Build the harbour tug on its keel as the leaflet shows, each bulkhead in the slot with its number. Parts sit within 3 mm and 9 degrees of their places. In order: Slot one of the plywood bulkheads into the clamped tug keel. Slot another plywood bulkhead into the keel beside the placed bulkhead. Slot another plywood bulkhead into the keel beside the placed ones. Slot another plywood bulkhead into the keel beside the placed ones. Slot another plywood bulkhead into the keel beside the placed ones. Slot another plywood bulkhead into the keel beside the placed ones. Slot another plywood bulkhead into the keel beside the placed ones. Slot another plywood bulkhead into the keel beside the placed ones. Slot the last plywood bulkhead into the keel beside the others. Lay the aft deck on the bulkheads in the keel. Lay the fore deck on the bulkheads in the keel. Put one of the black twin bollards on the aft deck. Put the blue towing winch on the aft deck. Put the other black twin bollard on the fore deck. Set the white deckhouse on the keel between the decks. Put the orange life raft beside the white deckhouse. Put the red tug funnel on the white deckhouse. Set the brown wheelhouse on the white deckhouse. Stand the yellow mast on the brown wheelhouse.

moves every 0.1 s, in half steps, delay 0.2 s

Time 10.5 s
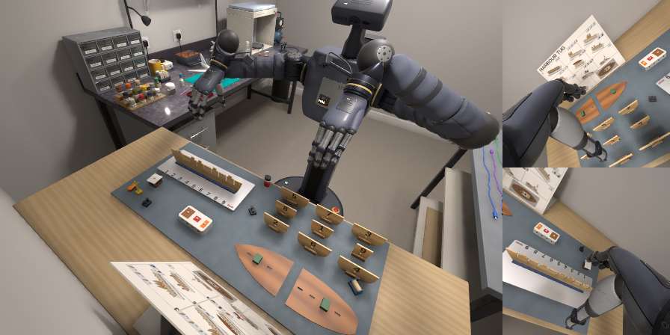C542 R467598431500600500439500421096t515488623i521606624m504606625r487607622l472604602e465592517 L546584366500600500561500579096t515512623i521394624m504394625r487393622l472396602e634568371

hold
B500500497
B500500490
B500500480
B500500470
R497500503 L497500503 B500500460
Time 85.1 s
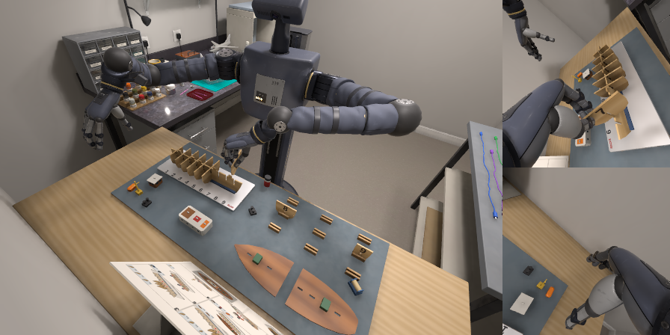C542 R394608400500600500455500411096t515488623i521606624m504606625r487607622l472604602e394596492 L485624394483598487593511465000t515461624i523446625m506446625r490457556l478458551e597571385

L458524513500518502500
L485514505500508502500
hold
L500500498
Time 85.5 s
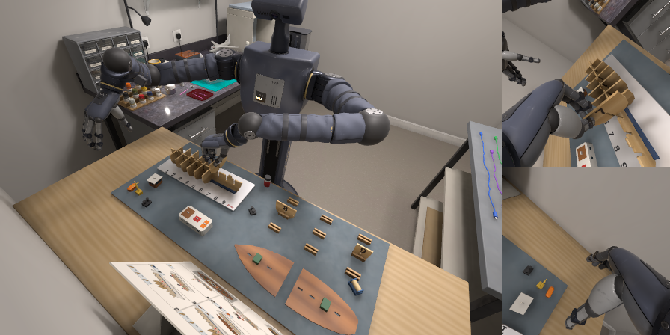C542 R394608400500600500455500411096t515488623i521606624m504606625r487607622l472604602e394596493 L471629399481598491584511447000t515461624i523446625m506446625r490457556l478458551e578576381

hold
hold
hold
L500506500498498498500
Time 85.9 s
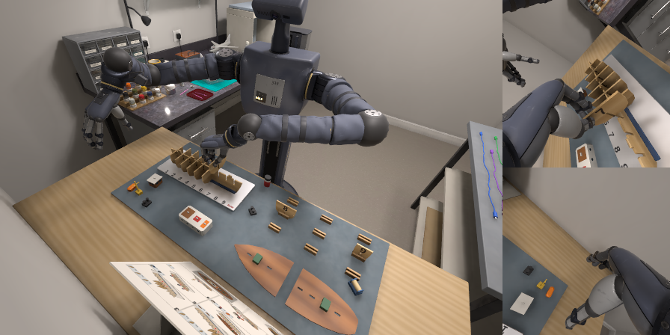C542 R394608400500600500455500411096t515488623i521606624m504606625r487607622l472604602e394596493 L471629398480598491584512446000t515461624i523446625m506446625r490457556l478458551e577577381

L498512500499498496500
L498520500
L498526500
L500528500
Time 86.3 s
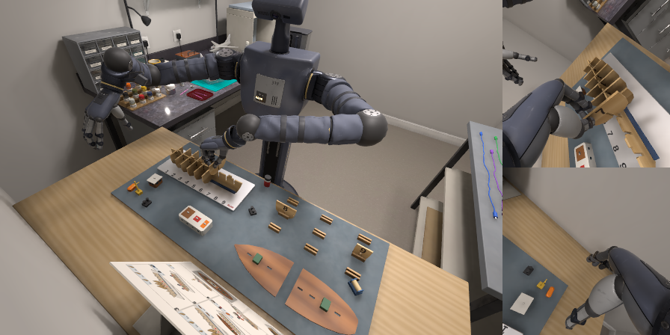C542 R394608400500600500455500411096t515488623i521606624m504606625r487607622l472604602e394596493 L470631398482598491584510447000t515461624i523446625m506446625r490457556l478458551e576577381

L502528500e498504500
L502528500e498504500
L500528500
L500532500
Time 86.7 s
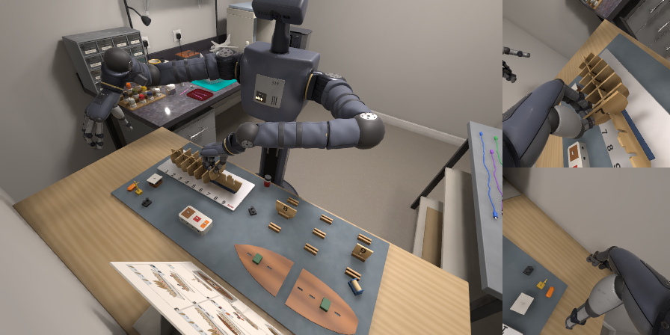C542 R394608400500600500455500411096t515488623i521606624m504606625r487607622l472604602e394596493 L470637398482598491584510447000t515461624i523446625m506446625r490457556l478458551e576579381

L500536502
L502530502
L502518500
L500508500
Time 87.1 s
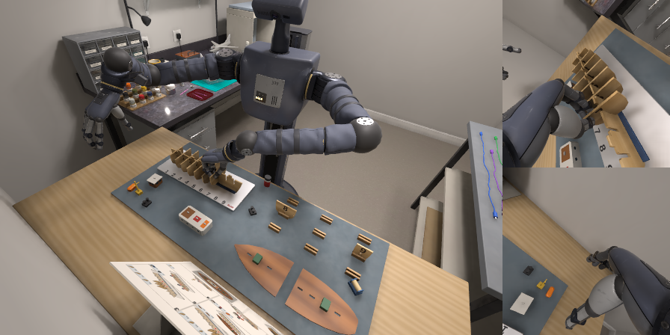C542 R394608400500600500455500411096t515488623i521606624m504606625r487607622l472604602e394596493 L470644398483598491584510447000t515461624i523446625m506446625r490457556l478458551e575583380

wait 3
L500500500t500494498i499504499m500503498
L500498500t501500500i500501500m500501500
Lt500502500i500498500m500499500
Lt500503500i500497500m500497500
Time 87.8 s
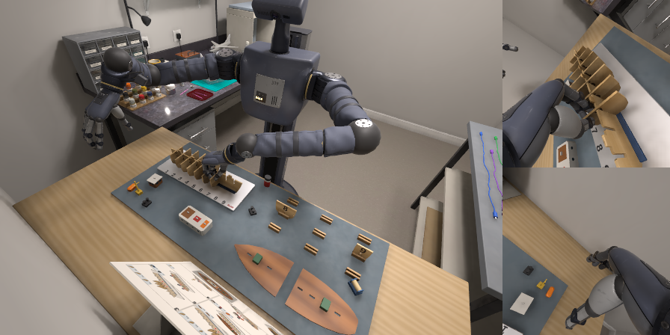C542 R394608400500600500455500411096t515488623i521606624m504606625r487607622l472604602e394596493 L470646398482598491584510447000t515461624i523446625m506446625r490457556l478458551e575584380

Li500497500m500497500
L502496500i500498500
L502480500i500498500m500498500r500502504l500501503
L504462499500498500500t500501500
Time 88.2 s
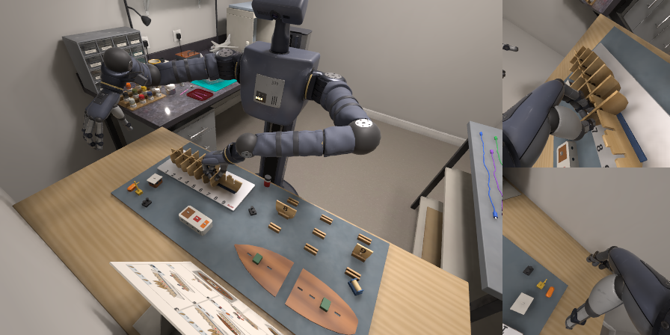C542 R394608400500600500455500411096t515488623i521606624m504606625r487607622l472604602e394596493 L470646398482598491584510447005t515464624i523444625m506444625r490457556l478458551e575584380

L521454490500486498500r500502507l501502506
L543456481502472498500i500499500r500500504e552450507
L575470466506452499500r500500504l500500503
L602486455509436498500l500500502
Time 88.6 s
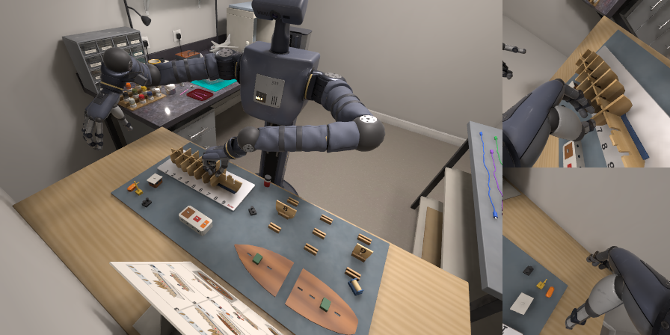C542 R394608400500600500455500411096t515488623i521606624m504606625r487607622l472604602e394596493 L472639398483598490587510451008t515465624i523442625m506442625r490459560l478460554e578580381

L616498450509426498500r500500502
L618506449510424500500r500500502l501501502
L618514449510422502500l501500501
L619518447508422502500r500501501l501500501
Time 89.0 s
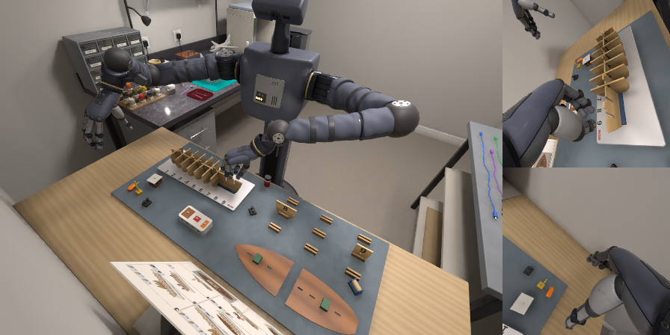C542 R394608400500600500455500411096t515488623i521606624m504606625r487607622l472604602e394596492 L493635389489599489599510493008t515465624i523441625m506442625r490459564l478460558e599571386

L617520446507424504500r500501501e596534554
L614522448507426504500e582528555
L605526454505432503500
L587526460503444503500
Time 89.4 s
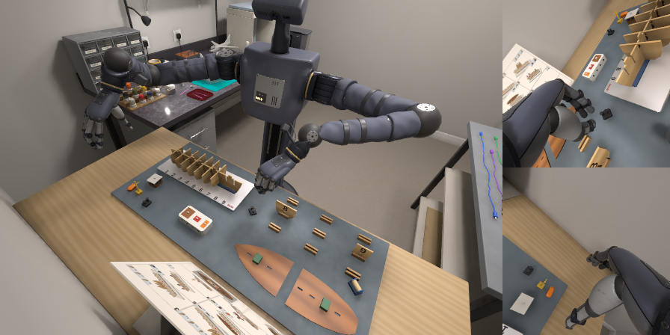C542 R394608400500600500455500411096t515488623i521606624m504606625r487607622l472604602e394596492 L519638378491599490586512549008t515465624i524441625m506442625r490460566l479461559e623578397

L562524471504460501500
L536518484502476500500
L516510491500488498500
hold
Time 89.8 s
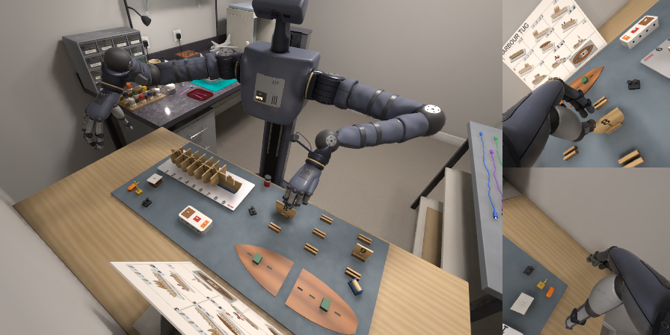C542 R394608400500600500455500411096t515488623i521606624m504606625r487607622l472604602e394596493 L538644369492599490557512581008t515465624i523441625m506442625r490460566l479461559e635584407

hold
hold
L500518502t500502500i500498500m500498500
L500536502498502500500
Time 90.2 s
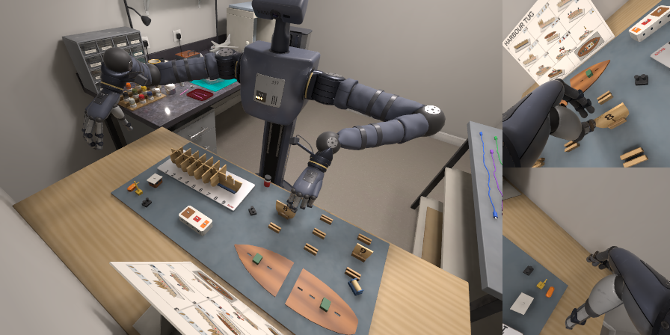C542 R394608400500600500455500411096t515488623i521606624m504606625r487607622l472604602e394596493 L540645369493599490554512583008t515465624i523441625m506442625r490460566l479461559e635584407

L500532502m500498500
L500518500
hold
hold
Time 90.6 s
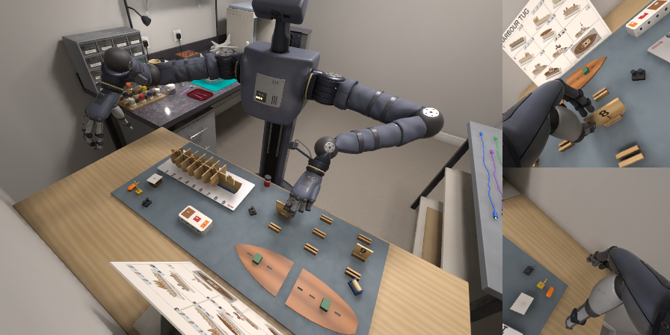C542 R394608400500600500455500411096t515488623i521606624m504606625r487607622l472604602e394596493 L539650369493599490555512583012t515467624i524439625m506440625r490460566l479461559e634585406

hold
Lt500495500i500505500m500505500
hold
Li500505500
Lt500496500i500506500m500505500
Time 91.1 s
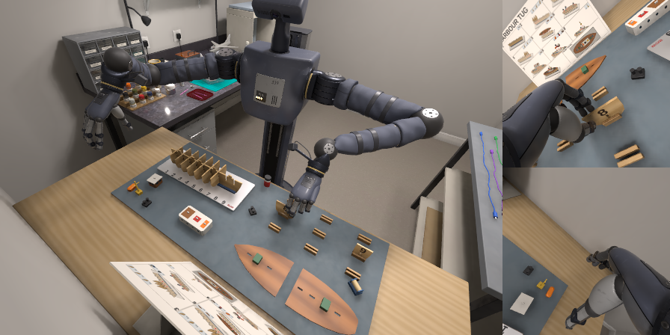C542 R394608400500600500455500411096t515488623i521606624m504606625r487607622l472604602e394596493 L540651369493599489555512583011t515466624i524440626m506440625r490460566l479461559e634586406

Lt500496500i500505500m500505500
Lt500501500i500505500m500505500
Lt501495498i499503499m500501499
Lt501489495i499504497m500502497r500500497l500500498
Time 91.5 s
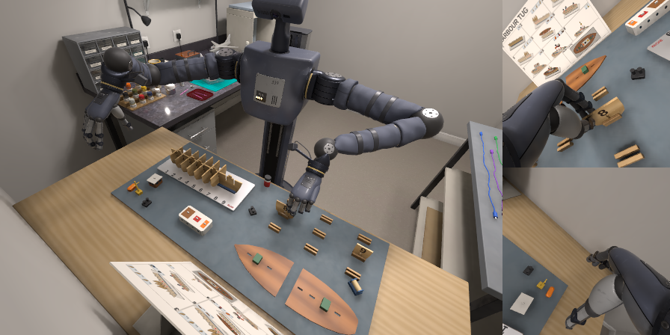C542 R394608400500600500455500411096t515488623i521606624m504606625r487607622l472604602e394596493 L540651369493599489555512583001t515462625i524446626m506446626r490460566l479461559e634586406

Lt502483494i498505497m500504497
Lt502485495l501500497
L500490500t502487496i498507497m499506497r500500497l501499497
L500474500
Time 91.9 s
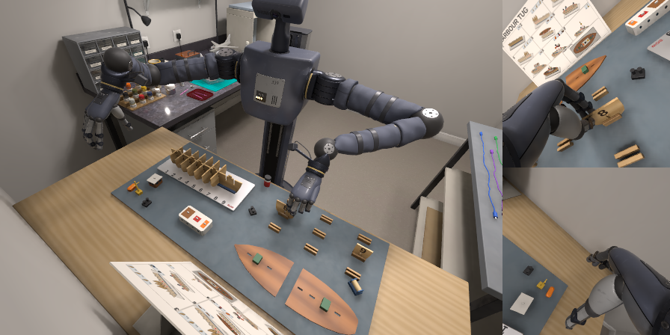C542 R394608400500600500455500411096t515488623i521606624m504606625r487607622l472604602e394596493 L540651369493599490555512583000t515461624i524446625m506446625r490460564l479461558e634586406

L493454505500506500500r500500497l500500498
L479434510500516500500r500500497l500500498
L452426520500534500500
L423432532500554500500r500499497l500499498e469462473
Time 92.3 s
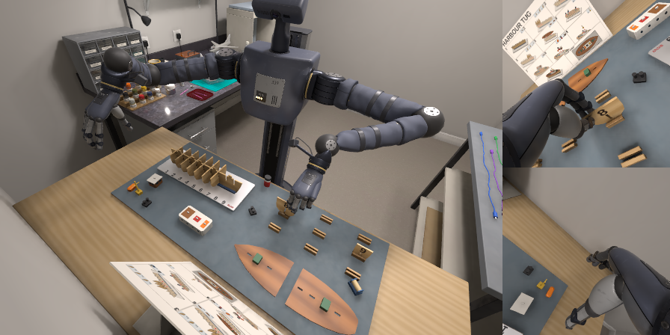C542 R394608400500600500455500411096t515488623i521606624m504606625r487607622l472604602e394596493 L539645369493599490556512582000t515460624i524446625m506446625r490460561l479460555e635585407

L405444538500568500500e450456460
L396452542500576500500e435458453
L390462545502580500500r500499499l500499498e418464445
L388470545502582500500
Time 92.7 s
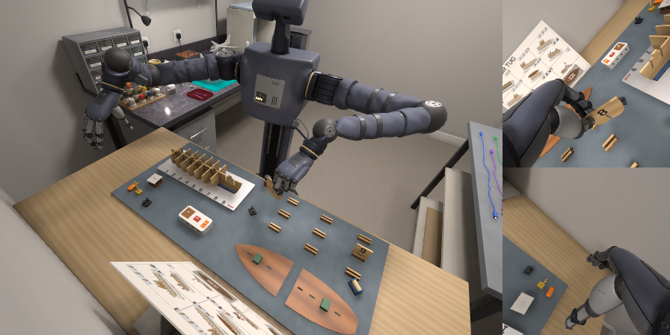C542 R394608400500600500455500411096t515488623i521606624m504606625r487607622l472604602e394597492 L524631375490599492582512556000t515460624i524446625m506446625r490459558l478459553e629578402

L388480545502582500500
L386490544502582502500t501488495r500499499
L394502544502574502500
L412516538502564502500
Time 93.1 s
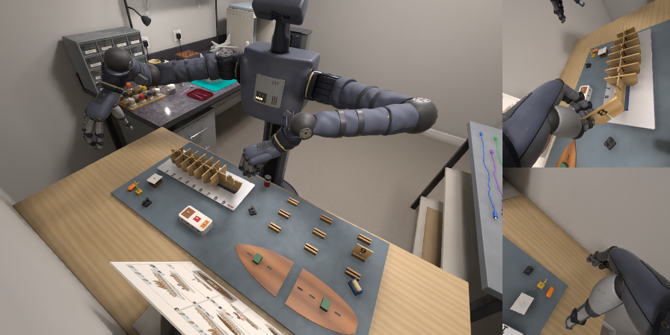C542 R394608400500600500455500411096t515488623i521606624m504606625r487607622l472604602e394596492 L500624385489599500599511499000t515460624i524446625m506446625r490459557l478458551e608572389

L437522527500546502500e414534481
L464524516500528502500e443518491
L484520509500514502500e474514496
L495510503
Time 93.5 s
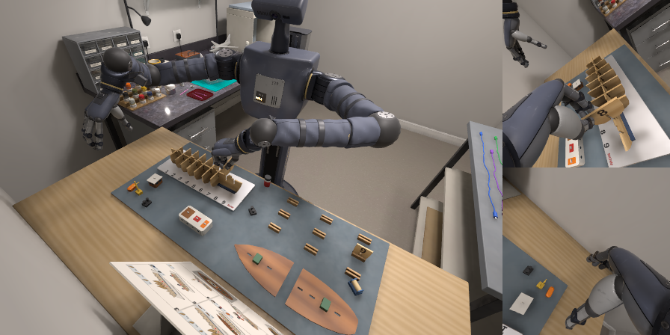C542 R394608400500600500455500411096t515488623i521606624m504606625r487607622l472604602e394596493 L480626393490599506588512454000t515460623i523446625m506446625r490458556l478458551e584579381

hold
L500500500
hold
L500504502
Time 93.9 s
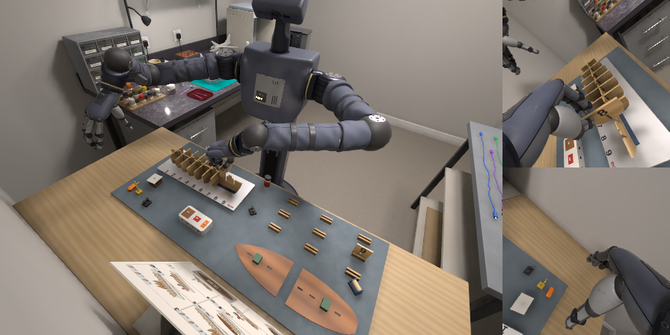C542 R394608400500600500455500411096t515488623i521606624m504606625r487607622l472604602e394596493 L478629394489599506585512448000t515460623i523446625m506446625r490458556l478458551e581581381

L500510502498498498500
L500518502497498497500
L498524500
L498528500
L500528500
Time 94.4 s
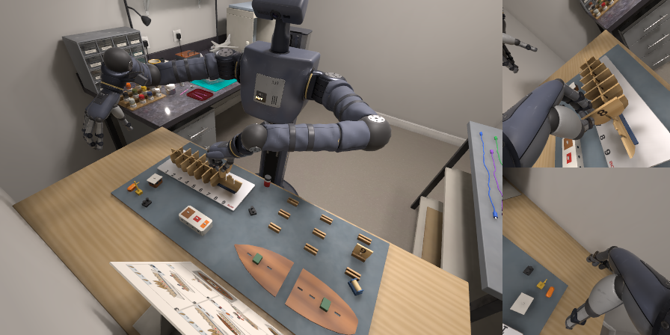C542 R394608400500600500455500411096t515488623i521606624m504606625r487607622l472604602e394596493 L478631394490599505585511449000t515460623i523446625m506446625r490458556l478458551e580581381

L502528500
L500526500
L500530500e498510500
L502536502e496512499
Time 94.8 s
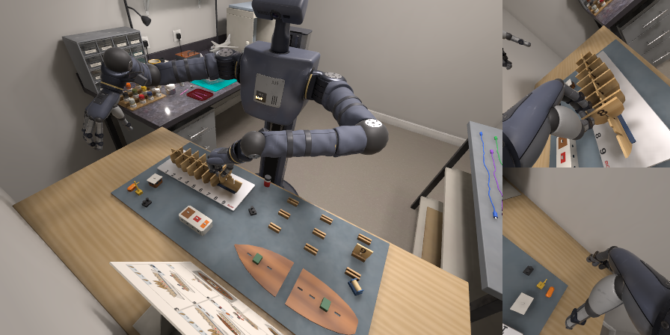C542 R394608400500600500455500411096t515488623i521606624m504606625r487607622l472604602e394596493 L478637394490599505585511449000t515461623i523446625m506446625r490458556l478458551e580584380

L502534500e496512499
L500524500
L500512500
hold
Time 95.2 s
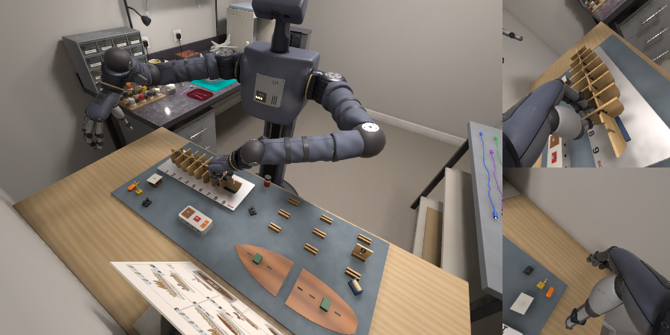C542 R394608400500600500455500411096t515488623i521606624m504606625r487607622l472604602e394596493 L478644394490599505585511449000t515461623i523447625m506446625r490458556l478458551e580587380

hold
hold
Lt501491497i499505498m500505498r500499500
L502500500t500497499i500502499m500502499
Lt500501500i500499500m500499500r500501500
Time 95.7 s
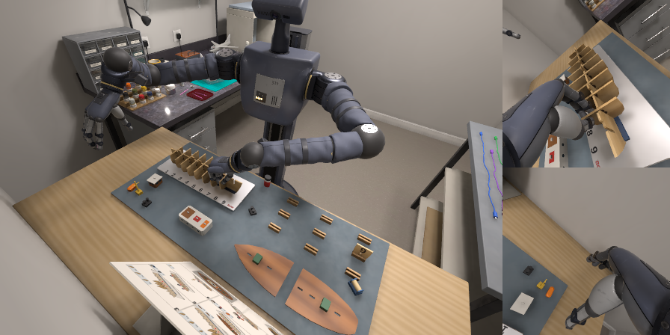C542 R394608400500600500455500411096t515488623i521606624m504606625r487607622l472604602e394596493 L478646394490599505585511449000t514460623i523447625m506446625r490458556l478458551e579587380

L500500500t500502500i500498500m500498500r500501500
Lt500502500i500498500m500497500
L500496500m500498500
L500482500i500499500
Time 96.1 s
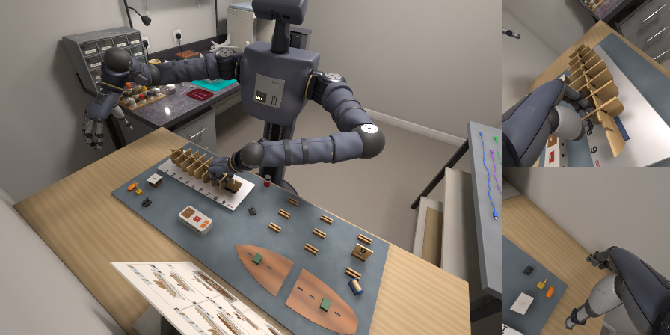C542 R394608400500600500455500411096t515488623i521606624m504606625r487607622l472604602e394596493 L478646394490599505585511449003t514463624i524445625m506444625r490458556l478458551e580587380

L502464500i500498500m500499500r500502502l500501501
L512452494500490498500t501501500i500498500m500499500r500501506l501502505
L526450485500478498500i500498500l500502504
L554468471498458500500m500499500r500500504l501501506e573456512
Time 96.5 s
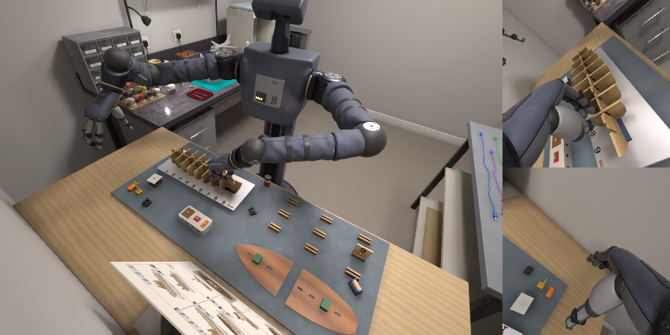C542 R394608400500600500455500411096t515488623i521606624m504606625r487607622l472604602e394596493 L478641394491599505586510450005t514463624i524443625m506442625r490459557l478459551e580586380

L574492461498440500500r500500502e596454521
L578506462500438498500t500501500r500500502l501500504e588460526
L567514468502446498500r500500502l500500502e568470525
L546514476500460498500t500501500r500500502e545484518
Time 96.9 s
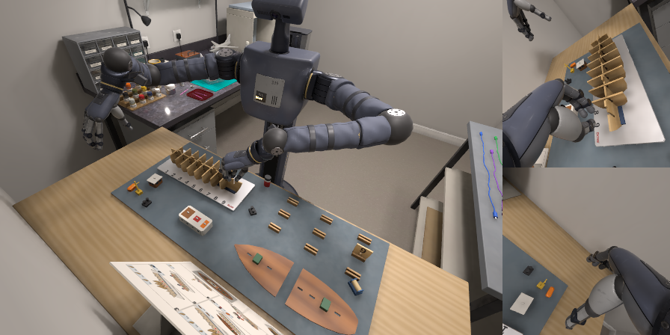C542 R395608400500600500455500411096t515488623i521606624m504606625r487607622l472604602e394596493 L493636386491600500599509488008t515464624i524442625m506441625r490460563l479461558e599575385

L528512486500476500500t500500501r500500502
L512506492500490500500
hold
L500500500
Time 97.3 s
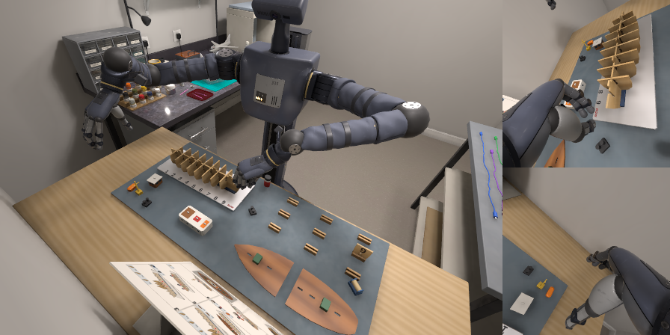C542 R394608400500600500455500411096t515488623i521606624m504606625r487607622l472604602e394596492 L500638383491600499599509508008t515465624i524442625m506441625r490460565l479461559e605573388

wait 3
Lt500502500i500497501
Lt500511502i500486503m500507493
Lt500528502i498470503m499517476
Lt500538500i495462499m500516459
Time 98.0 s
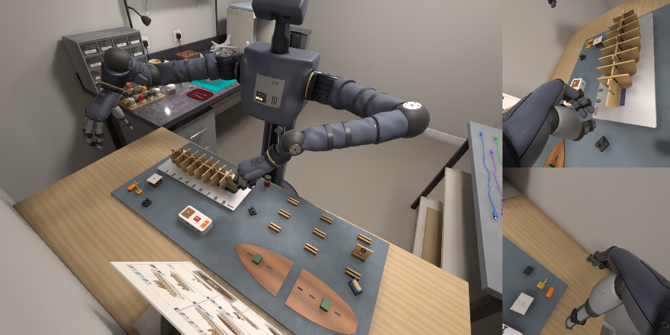C542 R394608400500600500455500411096t515488623i521606624m504606625r487607622l472604602e394596492 L500639382491600499599509508009t515465625i524441625m506441625r490460566l479461559e606574388

Lt501537497i492467496m500506460
Lm501500475
Lt500511497
Lm501500496
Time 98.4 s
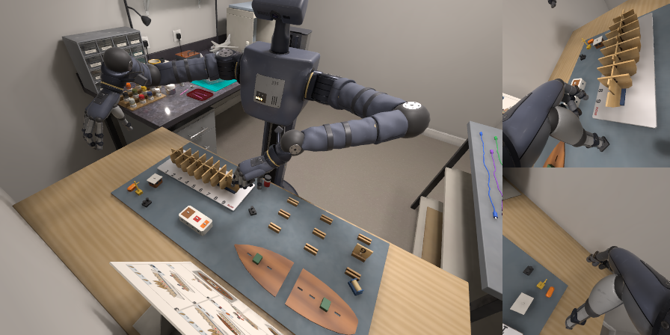C542 R394608400500600500455500411096t515488623i521606624m504606625r487607622l472604602e394596492 L500639382491600499599509508055t515501626i519403626m505459585r490460566l479461559e606574388

Li499499500
hold
hold
hold
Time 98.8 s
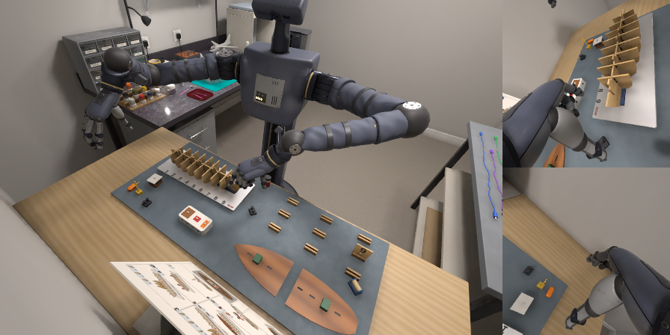C542 R394608400500600500455500411096t515488623i521606624m504606625r487607622l472604602e394596492 L500639382491600499599509508071t515512623i516395624m506457575r490460566l479461559e606574388

L509500496500492500500t500487501i500507501
L521500490500482500500t500483501i500512501
L539502480500466500500t500485501i500512501
L558504468500452498500t500494500
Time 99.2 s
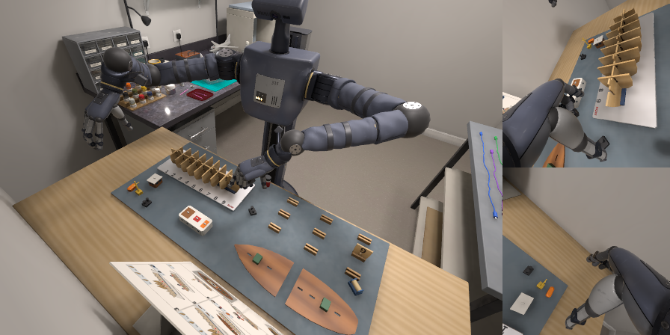C542 R394608400500600500455500411096t515488623i521606624m504606625r487607622l472604602e394596492 L501639382491600498599509510067t515510623i515398625m507457574r490460566l479461559e606573388

L581504459500436498500t500497500i500504499
L595504450500422498500t500492500i500501500m500500499e564514537
L602504445500414498500t500496500m499500500
L605502444502412498500i500502500
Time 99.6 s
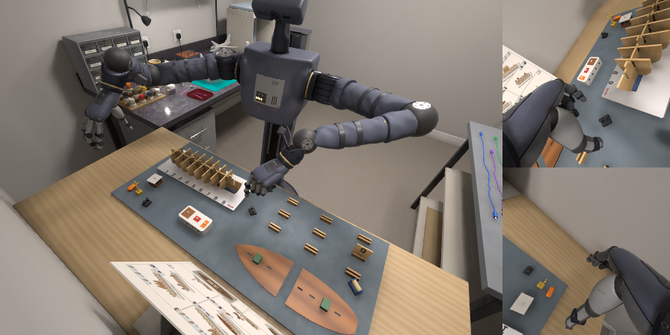C542 R394608400500600500455500411096t515488623i521606624m504606625r487607622l472604602e394596492 L513639376493600496590508544047t515495624i515410626m507457574r490460566l479461559e617576393

L605504442502412498500t500495500i500508500m500500499r500500499l500500499
L605506442503412497500t500501500i500503499m500499500r500500501l500500501
L605506442503410497500t500498500i500501500e512502509
L607506442502410498500t500503500m500500501e505498505
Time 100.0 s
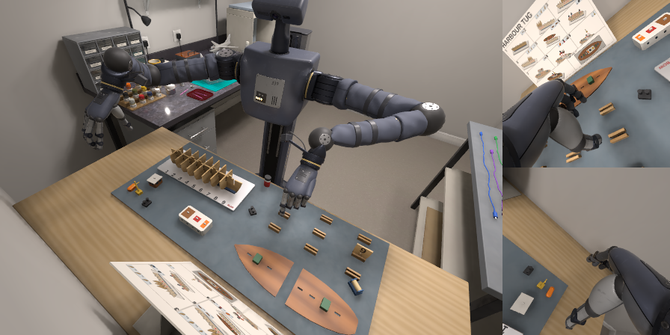C542 R394608400500600500455500411096t515488623i521606624m504606625r487607622l472604602e394596492 L536640364496600494545507589040t515490624i515414626m506457574r490460566l479461559e628580401

L607506442500412498500e502498502
L607508442502412498500
L603510441502412498500
L601510445502416498500
